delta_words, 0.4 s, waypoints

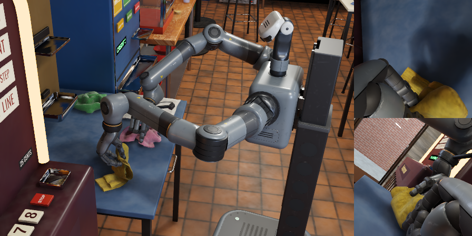R -113 864 1393, -17 85 -50, -26 -53 -81, 0, tips 24 43 81, 23 47 124, 6 44 75, -13 40 67. L -177 858 1249, 50 85 15, 82 -52 24, 4, tips 16 -31 124, 24 -51 125, 6 -52 125, -13 -48 121. Base. Camera 1705, 2 48 88, 100 -3 0

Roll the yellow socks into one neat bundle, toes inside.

R right 0t500500499i500499500m500500500r500500500 L left 19 down 12 near 13 tipaway 3 ccw 8 tipright 10 close 4t502484495i499508496m500504498r500500500 B500500500
